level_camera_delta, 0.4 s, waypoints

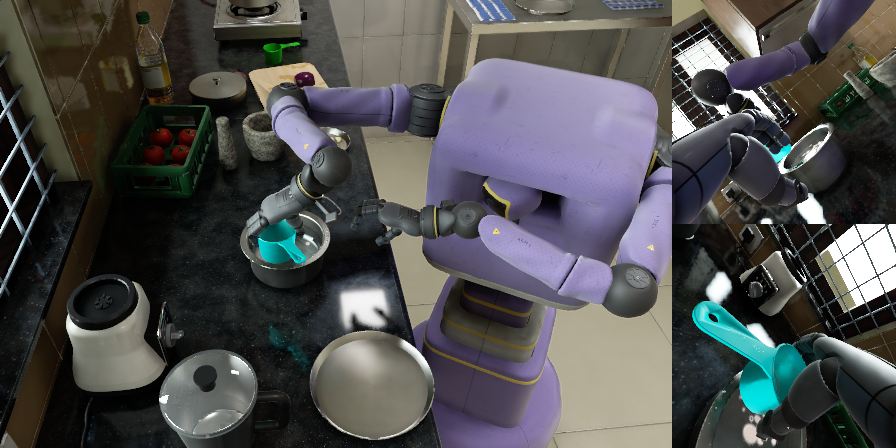R -114 758 821, -9 97 22, -98 -4 -19, 71, tips 15 -2 106, 26 84 106, 7 84 106. L 68 766 845, -62 77 12, 76 64 -14, 50, tips 17 -7 106, 26 -73 106, 7 -73 106. Camera 899, 0 66 75, 100 0 0

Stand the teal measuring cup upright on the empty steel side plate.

R500500500500500500485t502530501i500473497m500483499 L563488488500500500501t500500500i500500500m500500500
